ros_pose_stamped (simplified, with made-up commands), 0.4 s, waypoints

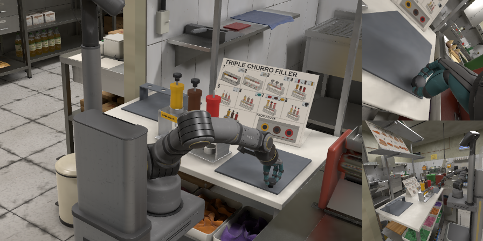R 371 -232 34, 0 1 -100, 98 -20 0, 27, tips 13 20 104, 20 59 105, 6 59 105. Base. Camera -981 -808 890, 74 53 -41, 59 -81 3
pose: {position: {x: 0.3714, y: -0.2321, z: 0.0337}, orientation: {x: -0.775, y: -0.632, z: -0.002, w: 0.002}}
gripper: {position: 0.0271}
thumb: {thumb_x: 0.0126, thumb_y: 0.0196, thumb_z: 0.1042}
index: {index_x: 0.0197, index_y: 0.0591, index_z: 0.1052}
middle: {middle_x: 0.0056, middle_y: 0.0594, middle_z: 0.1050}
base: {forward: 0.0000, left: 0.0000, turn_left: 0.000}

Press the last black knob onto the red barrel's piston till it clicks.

pose: {position: {x: 0.3713, y: -0.2316, z: 0.0338}, orientation: {x: -0.774, y: -0.633, z: 0.001, w: 0.000}}
gripper: {position: 0.0122}
thumb: {thumb_x: 0.0130, thumb_y: 0.0295, thumb_z: 0.1024}
index: {index_x: 0.0189, index_y: 0.0530, index_z: 0.1041}
middle: {middle_x: 0.0055, middle_y: 0.0543, middle_z: 0.1039}
base: {forward: 0.0000, left: -0.0005, turn_left: 0.000}
